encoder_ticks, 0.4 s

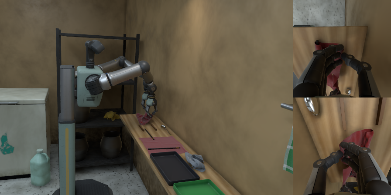R joints 115 3 -124 87 -58 24 -3, 559 -5 73, 4 0 -100, -100 5 -4, 0, tips 0 -6 143, 23 4 144, 0 11 147, -23 4 145. L joints 114 30 -124 94 -65 16 -32, 580 197 72, 5 0 -100, 100 -8 5, 0, tips 0 6 142, 23 -5 145, 0 -10 146, -23 -5 144. Torso joints 709. Base. Camera -91 -1903 691, 29 93 -23, 96 -29 6
3351,2086,636,3038,1385,2318,2010,0,0,-6,143,23,4,144,0,11,147,-23,4,145,3340,2385,634,3121,1309,2232,1686,0,0,6,142,23,-5,145,0,-10,146,-23,-5,144,709,0,0,2048

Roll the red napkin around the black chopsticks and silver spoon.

3335,2069,616,2992,1400,2299,1977,0,0,0,141,23,4,144,0,4,144,-23,4,145,3322,2383,634,3101,1329,2199,1697,0,0,3,141,23,-5,145,0,-4,144,-23,-4,144,709,0,0,2048
